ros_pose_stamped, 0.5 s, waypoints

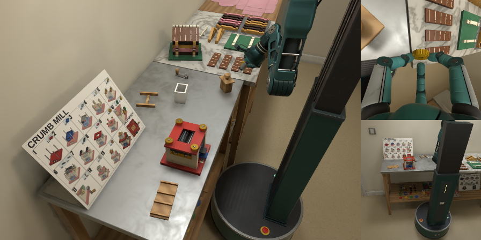R 235 -241 964, 30 -47 -83, -50 -82 29, 21, tips 0 -26 152, 22 13 151, -4 3 144. Base. Camera 89 965 1700, 28 -67 -69, -92 -39 0
pose: {position: {x: 0.2348, y: -0.2407, z: 0.9639}, orientation: {x: 0.930, y: -0.220, z: 0.210, w: 0.206}}
gripper: {position: 0.0213}
thumb: {thumb_x: 0.0000, thumb_y: -0.0256, thumb_z: 0.1516}
index: {index_x: 0.0225, index_y: 0.0130, index_z: 0.1514}
middle: {middle_x: -0.0045, middle_y: 0.0026, middle_z: 0.1437}
base: {forward: 0.0000, left: 0.0000, turn_left: 0.000}

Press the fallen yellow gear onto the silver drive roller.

pose: {position: {x: 0.3415, y: -0.1721, z: 1.0059}, orientation: {x: 0.914, y: 0.018, z: 0.364, w: 0.178}}
gripper: {position: 0.0062}
thumb: {thumb_x: 0.0000, thumb_y: -0.0092, thumb_z: 0.1446}
index: {index_x: 0.0035, index_y: -0.0005, index_z: 0.1414}
middle: {middle_x: -0.0045, middle_y: 0.0024, middle_z: 0.1434}
